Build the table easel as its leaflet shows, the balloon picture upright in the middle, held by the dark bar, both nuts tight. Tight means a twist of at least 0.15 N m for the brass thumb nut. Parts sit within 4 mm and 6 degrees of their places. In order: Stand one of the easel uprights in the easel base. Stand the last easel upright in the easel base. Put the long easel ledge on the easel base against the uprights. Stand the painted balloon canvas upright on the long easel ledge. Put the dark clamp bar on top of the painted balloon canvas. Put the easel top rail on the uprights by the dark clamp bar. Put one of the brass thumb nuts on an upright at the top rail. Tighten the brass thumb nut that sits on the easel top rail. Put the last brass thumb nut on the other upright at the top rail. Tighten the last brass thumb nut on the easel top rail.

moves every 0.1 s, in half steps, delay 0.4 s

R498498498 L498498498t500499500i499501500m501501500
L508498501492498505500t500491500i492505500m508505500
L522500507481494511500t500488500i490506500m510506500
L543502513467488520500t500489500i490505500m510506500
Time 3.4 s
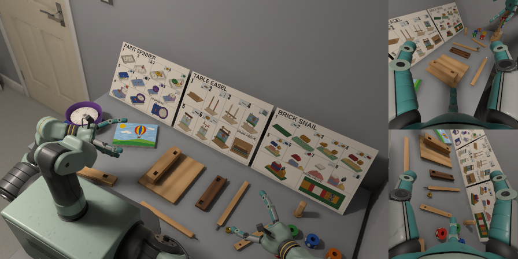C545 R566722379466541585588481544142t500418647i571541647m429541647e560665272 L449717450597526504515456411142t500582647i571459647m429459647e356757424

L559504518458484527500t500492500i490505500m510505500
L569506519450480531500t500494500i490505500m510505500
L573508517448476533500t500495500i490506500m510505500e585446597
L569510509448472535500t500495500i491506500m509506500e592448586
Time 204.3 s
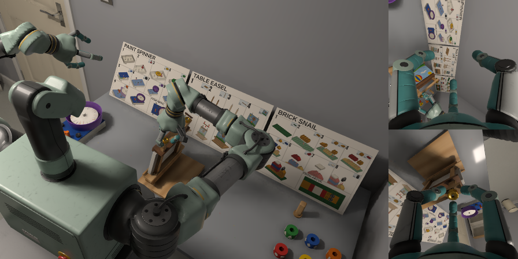C545 R492708447482598512403484483034t500475647i522512647m479512647e555659394 L420658499550558564481434573082t500549647i542476647m458476647e327643438

R502496498525364482500
R502496498525364482500
R500496498525364482500
R500498496525364484500
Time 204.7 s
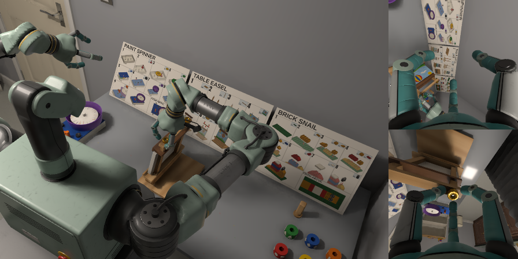C545 R492708447482598512436498423034t500475647i522512647m479512647e556655394 L420658499550558564481435573082t500549647i542476647m458476647e327643438

R500498496525364484500
R502498496527364484500
R502496496527364484500
R502496496527364484500
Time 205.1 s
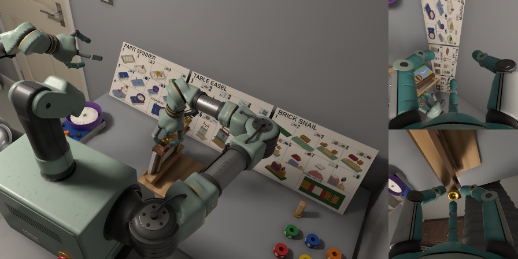C545 R492708447482598512519515403034t500475647i522512647m479512647e556648394 L420658499550558564481434573082t500549647i542476647m458476647e327643438

R502498496525364484500
R500498496525364484500
R500498498525364482500
R500498498527366482500
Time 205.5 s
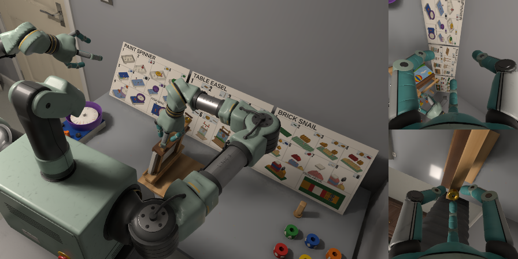C545 R492708447482598512582522448034t500475647i522512647m479512647e555643394 L420658499550558564481434573082t500549647i542476647m458476647e327643438

R500496498527364482500
R500498496525364484500
R502496496525364484500
R502498496525364484500
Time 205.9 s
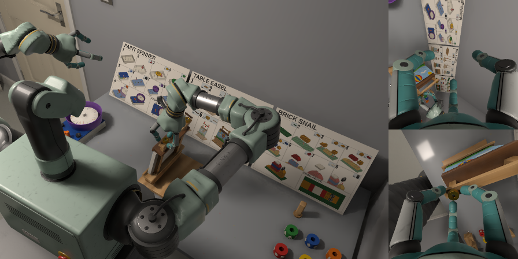C545 R492708447482598512598516515034t500475647i522512647m479512647e555640394 L420658499550558564481434573082t500549647i542476647m458476647e327643438

R502498496525364482500
R500498496525364482500
R500498496525372484500
R500498498517408489500
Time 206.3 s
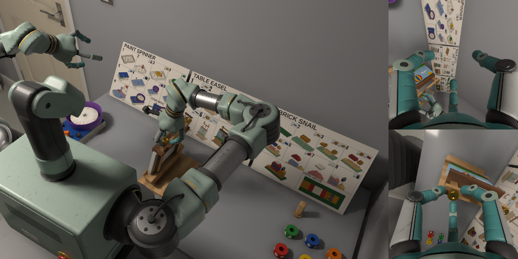C545 R492708447482598512551499586034t500475647i522512647m479512647e554636394 L420658499550558564481434573082t500549647i542476647m458476647e327643438

R502496496510450495500
hold
hold
hold
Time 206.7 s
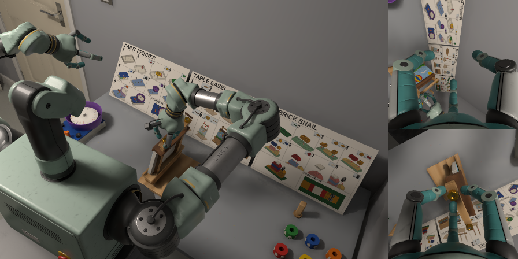C545 R492708447482598512480484597034t500475647i522512647m479512647e553633394 L420658499550558564481435573082t500549647i542476647m458476647e327643438

R500498498
Rt500509500i492496500m508496500
R500500498500500498500t500512500i489494500m511494500
Rt500512500i489494500m511494500
Rt500502499i497498498m503498498
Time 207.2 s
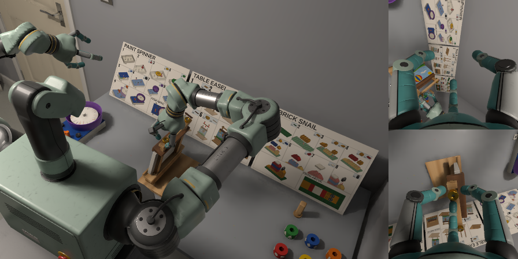C545 R492708447481598512473483595034t500475647i522512647m479512647e553633394 L420658499550558564481434573082t500549647i542476647m458476647e327643438

Rt500506496i491495494m508495494
Rt500511493i485491490m514491490
R500498498496524502500t500512493i485491490m516491490
R500496496489564509500m515492491
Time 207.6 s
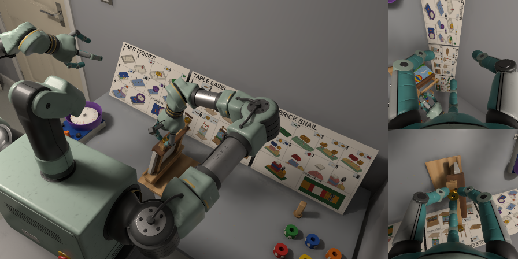C545 R492708447482598512473483595019t500483648i516509649m485509648e553633394 L420658499550558564481434573082t500549647i542476647m458476647e327643438

R500496496483604513500m514492492
R502496496477626516500i486492492
R502496496477634516500i485492492
R502496496475636518500
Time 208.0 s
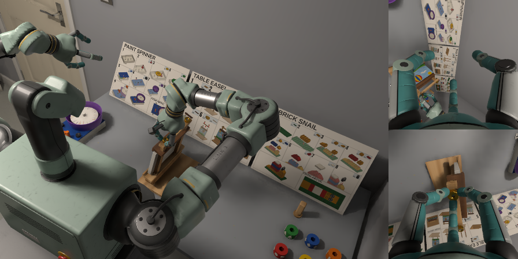C545 R492708447483598512479485596018t500483646i515509646m486508646e553633394 L420658499550558564481435573082t500549647i542476647m458476647e327643438

R502496496477636518500
R500496496477634518500
R500496496475634516500
R500496496475634516500
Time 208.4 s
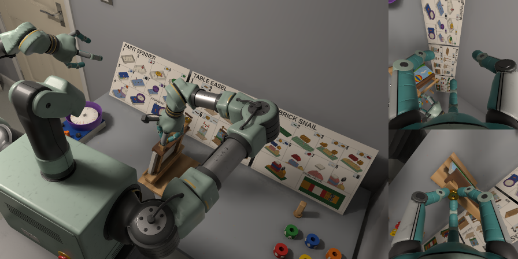C545 R492708447483598512547498588018t500483646i515509646m486509646e554636394 L420658499550558564481434573082t500549647i542476647m458476647e327643438

R500496496475636516500i485491492m512490493e502530504
R500498496477636518500
R502498496477636518500
R502498496475634518500
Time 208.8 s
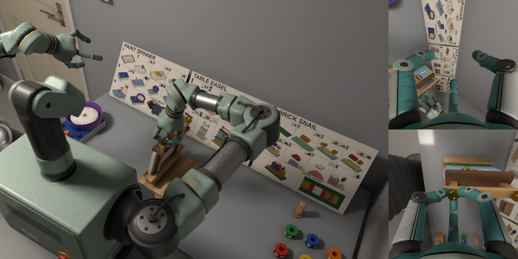C545 R492708447482598512595514529018t500483646i515509646m486509646e554639394 L420658499550558564481435573082t500549647i542476647m458476647e327643438

R502496496475634516500
R500496496475634516500
R500496496475636516500
R500498496475636518500
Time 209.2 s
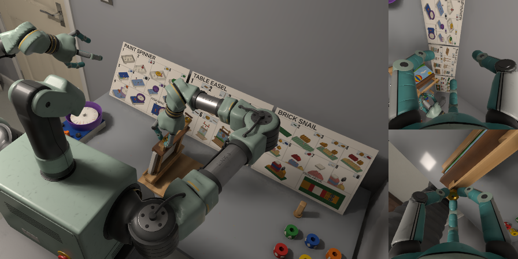C545 R492708447482598512585522453018t500483646i515509646m486508646e555644394 L420658499550558564481434573082t500549647i542476647m458476647e327642438

R502498496477636518500
R502498496477634516500
R502496496475634516500
R500496498475636516500
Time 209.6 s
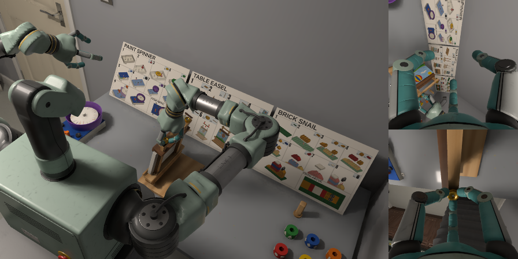C545 R492708447482598512525516404018t500483646i515508646m486508646e556649394 L420658499550558564481435573082t500549647i542476647m458476647e327642438

R500496498475636518500
R500498496475636518500
R502498496475634518500
R502498496475634516500
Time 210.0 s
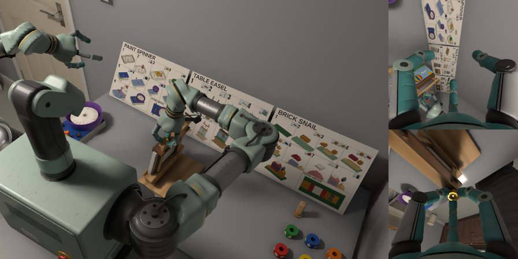C545 R492708447482598512450501414018t500483646i515508646m485508646e556654394 L420658499550558564481434573082t500549647i542476647m458476647e327642438

R500498496475634516500i487491492m513492492
R500496496475636516500
R500498496475636516500
R500498496477636516500
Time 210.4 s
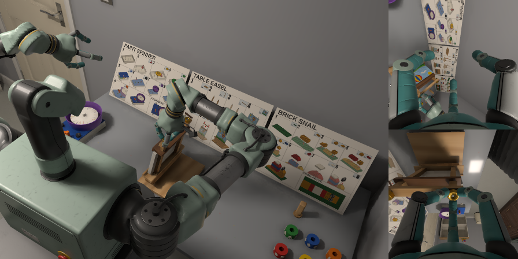C545 R492708447482598512404485475018t500483646i515509646m485508646e555660394 L420658499550558564481435573082t500549647i542476647m458476647e327642438

R500498496481612513500
R502496496489570509500
R502496496
hold
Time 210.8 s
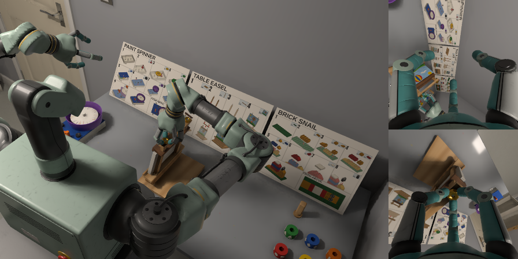C545 R492709447482598512417479552018t500483646i515508646m486508646e553666395 L420658499550558564481435573082t500549647i542476647m458476647e327642438

hold
hold
hold
hold
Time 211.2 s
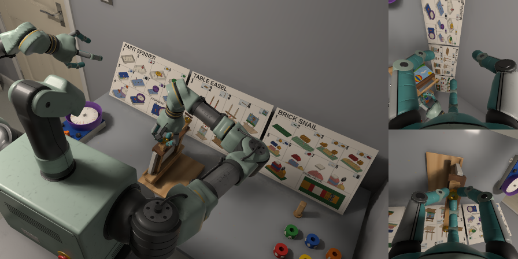C545 R492709447482598512445480581018t500483646i515508646m486508645e553669395 L420658499550558564481435573082t500549647i542476647m458476647e327642438

hold
R500494496
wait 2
Rt500506497i493495496m506496497
Rt500501500i499500500m501500500
Rt500499500i501501500m499501500
Rt500497500i502501500m498501500
Rt500496499i503502499m497501499
Rt500495500i504502500m495502500
Ri504503500m496503500
